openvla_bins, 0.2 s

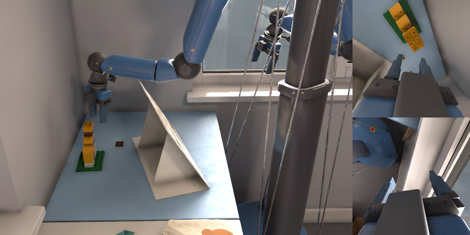R 376 -231 1665, -16 78 61, -45 -61 65, 94. L -300 -4 1462, -10 86 50, -77 -38 51, 48. Base. Camera 1570, -1 -88 -47

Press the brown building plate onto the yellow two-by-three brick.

128 128 128 128 128 128 255 144 140 149 127 196 144 130 128 128 128
